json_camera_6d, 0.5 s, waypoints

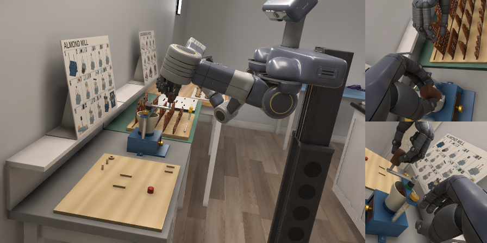R -73 -129 1536, -38 90 -20, -32 -33 -89, 20, tips 15 30 124, 21 64 125, 4 64 125, -12 65 122, -28 67 109. L -43 -106 1373, -17 93 32, 54 36 -76, 18, tips 14 -31 124, 23 -64 125, 6 -64 125, -10 -43 56, -22 -42 51. Base. Camera 549, 13 -95 -29
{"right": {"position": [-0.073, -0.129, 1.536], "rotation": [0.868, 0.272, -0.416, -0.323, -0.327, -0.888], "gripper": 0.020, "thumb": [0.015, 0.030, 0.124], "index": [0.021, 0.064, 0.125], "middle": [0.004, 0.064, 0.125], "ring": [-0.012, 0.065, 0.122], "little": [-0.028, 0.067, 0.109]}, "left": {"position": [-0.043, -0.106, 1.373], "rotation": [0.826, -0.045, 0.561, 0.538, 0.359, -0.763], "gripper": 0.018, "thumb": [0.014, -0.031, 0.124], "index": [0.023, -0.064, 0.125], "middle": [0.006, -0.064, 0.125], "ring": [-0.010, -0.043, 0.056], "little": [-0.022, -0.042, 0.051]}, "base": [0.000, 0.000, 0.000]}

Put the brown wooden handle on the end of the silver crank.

{"right": {"position": [-0.073, -0.129, 1.536], "rotation": [0.867, 0.273, -0.418, -0.326, -0.323, -0.888], "gripper": 0.020, "thumb": [0.015, 0.029, 0.125], "index": [0.021, 0.065, 0.125], "middle": [0.004, 0.064, 0.125], "ring": [-0.012, 0.065, 0.122], "little": [-0.028, 0.067, 0.109]}, "left": {"position": [-0.047, -0.085, 1.374], "rotation": [0.826, -0.039, 0.563, 0.538, 0.354, -0.765], "gripper": 0.003, "thumb": [0.016, -0.044, 0.121], "index": [0.022, -0.056, 0.123], "middle": [0.006, -0.058, 0.122], "ring": [-0.010, -0.042, 0.056], "little": [-0.021, -0.041, 0.052]}, "base": [0.000, 0.000, -0.001]}
